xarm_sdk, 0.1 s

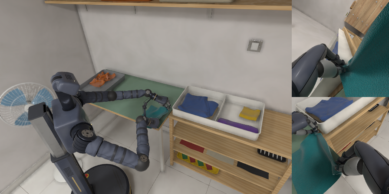R 574 -33 844, 17 65 -74, 88 -44 -18, 0, tips 15 39 126, 21 52 126, 4 48 126, -13 47 122, -28 49 110. L 772 59 824, 48 -24 -84, -34 84 -43, 0, tips 15 -41 126, 24 -50 126, 6 -50 126, -10 -43 56, -22 -41 51. Base. Camera 137 -986 1880, 31 74 -60, 89 -45 -9
right.set_servo_cartesian([573.5, -33.1, 843.8, -166.1, -40.4, 54.6])
right.set_gripper_position(0)
right.move_thumb(14.6, 38.6, 125.7)
right.move_index(20.5, 52.1, 126.0)
right.move_middle(4.0, 48.3, 126.5)
right.move_ring(-12.7, 46.9, 121.8)
right.move_little(-27.9, 49.0, 109.5)
left.set_servo_cartesian([771.8, 59.2, 824.4, -153.1, 18.8, -148.5])
left.set_gripper_position(0)
left.move_thumb(14.7, -40.7, 125.5)
left.move_index(24.1, -50.1, 125.7)
left.move_middle(5.8, -50.3, 126.0)
left.move_ring(-10.1, -43.5, 56.0)
left.move_little(-21.9, -41.5, 51.3)
base.move(0.0, 0.0, 0.0)

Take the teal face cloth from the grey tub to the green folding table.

right.set_servo_cartesian([574.9, -34.5, 838.5, -166.1, -40.4, 54.6])
right.move_thumb(16.4, 59.9, 118.1)
right.move_index(19.6, 40.2, 122.2)
right.move_middle(4.4, 43.2, 123.8)
right.move_ring(-12.7, 46.8, 121.8)
left.set_servo_cartesian([775.6, 57.3, 813.1, -148.6, 19.2, -148.8])
left.move_thumb(16.6, -60.6, 118.3)
left.move_index(21.6, -40.3, 121.7)
left.move_middle(5.9, -42.1, 121.6)
left.move_ring(-10.2, -43.7, 55.6)
left.move_little(-21.5, -41.5, 51.3)
base.move(-0.3, 0.0, 0.0)
